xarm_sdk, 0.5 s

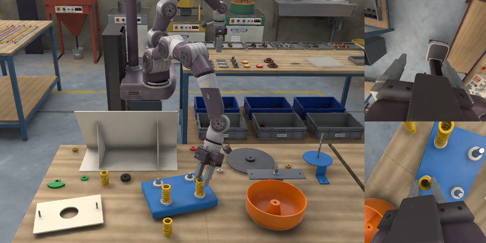R 227 -673 103, -30 -31 -90, -72 70 0, 30. L 400 301 333, 0 0 -100, 0 -100 0, 94. Base. Camera 96 -1803 914, 5 89 -45, 100 -4 2
right.set_servo_cartesian([226.9, -673.0, 103.4, 179.9, -25.7, -134.1])
right.set_gripper_position(274)
left.set_servo_cartesian([400.0, 300.5, 332.7, -179.9, 0.1, 0.0])
left.set_gripper_position(850)
base.move(0.0, 0.0, 0.0)

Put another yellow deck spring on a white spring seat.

right.set_servo_cartesian([226.7, -673.5, 115.3, 180.0, -25.6, -134.1])
right.set_gripper_position(382)
left.set_servo_cartesian([399.9, 300.4, 332.8, -179.9, 0.1, 0.0])
